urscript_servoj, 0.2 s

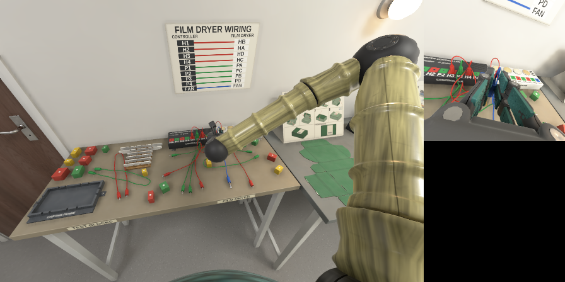R joints 127 40 39 133 27 84 127, 736 -237 160, 88 -32 -35, -34 -94 -1, 13. Torso joints 600. Base. Head -17 38. Camera 133 -26 611, 76 -23 -61, -29 -96 0
servoj([2.2131, 0.6958, 0.6806, 2.3155, 0.4688, 1.4705, 2.2164])
rq_move(226)
set_torso([0.600])
set_base([0.000, 0.000, 0.0000])
set_head([-0.2944, 0.6618])

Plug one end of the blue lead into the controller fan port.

servoj([2.1476, 0.6432, 0.6465, 2.2559, 0.3006, 1.5715, 2.2808])
rq_move(255)
set_base([0.000, 0.000, 0.0001])
